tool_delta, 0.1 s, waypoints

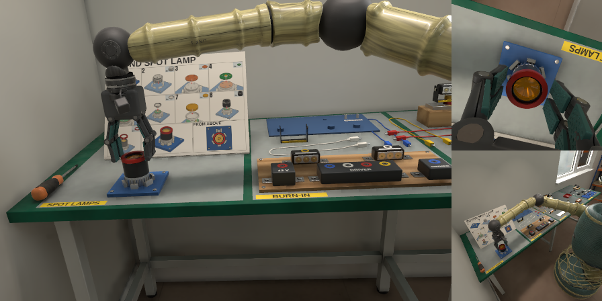R -235 279 768, 0 100 -1, -100 0 7, 65. Base. Camera 367, -3 35 93, 100 7 0

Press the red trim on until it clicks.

R500500499499500500501 B500500500
